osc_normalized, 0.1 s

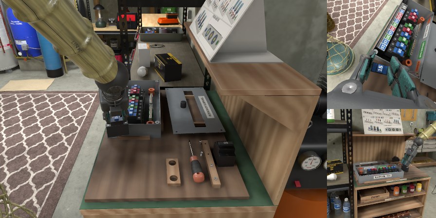R 630 -161 136, 13 55 -83, 98 -21 1, 41. Camera 471 -845 558, 38 77 -50, 90 -44 1

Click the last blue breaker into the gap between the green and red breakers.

[0.021, 0.034, 0.100, -0.069, -0.058, 0.109, 0.46]
